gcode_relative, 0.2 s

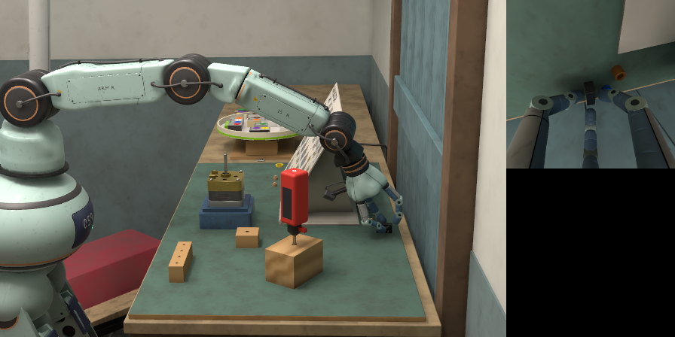R 797 -22 40, 45 13 -88, 55 74 38, 27, tips 0 -22 146, 19 11 147, -19 11 147. Base. Camera 614 -1718 693, -7 95 -29, 100 6 -2

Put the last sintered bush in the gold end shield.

G91 G1 X0.4 Y-0.1 Z-0.6
